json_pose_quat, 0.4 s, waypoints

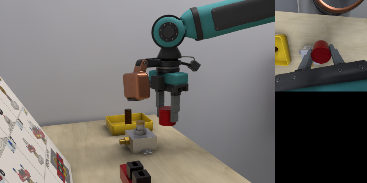R 362 -291 97, 0 -1 -100, 9 100 -1, 46. Camera 873 197 301, -63 -75 -19, -77 64 -2
{"arm": {"position": [0.362, -0.291, 0.097], "rotation": [0.000, -0.044, -0.999, 0.003], "gripper": 0.046}}

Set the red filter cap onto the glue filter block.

{"arm": {"position": [0.386, -0.319, 0.125], "rotation": [-0.001, 0.459, -0.888, 0.003], "gripper": 0.036}}
